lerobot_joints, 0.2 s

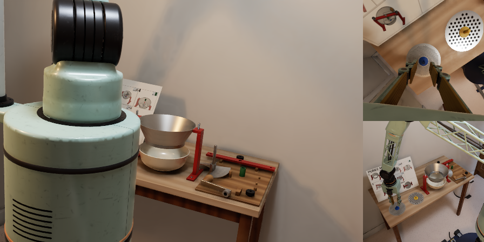R joints -39 58 102 0 20 85, 628 490 75, 0 -1 -100, -71 -71 1, 42. Torso joints 275. Camera -732 -500 623, 91 31 -28, 35 -93 11
{"j1.pos": -39.4, "j2.pos": 58.0, "j3.pos": 102.4, "j4.pos": -0.4, "j5.pos": 19.9, "j6.pos": 84.8, "grip.pos": 24, "t1.pos": 275.2}

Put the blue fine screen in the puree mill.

{"j1.pos": -39.3, "j2.pos": 59.2, "j3.pos": 102.1, "j4.pos": -0.3, "j5.pos": 19.0, "j6.pos": 84.5, "grip.pos": 24, "t1.pos": 275.2}
